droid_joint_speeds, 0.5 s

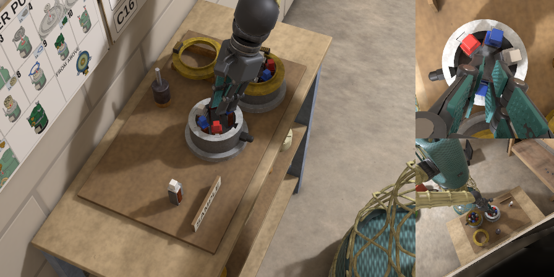R joints 137 31 40 128 -85 -35 42, 619 -50 121, 27 25 -93, 69 -73 0, 13. Torso joints 557. Camera 489 718 1105, 13 -56 -82, -99 -15 -5

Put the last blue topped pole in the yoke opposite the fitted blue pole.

[-0.01, -0.01, -0.01, 0.00, -0.01, 0.01, 0.01, 0.92, 0.000]
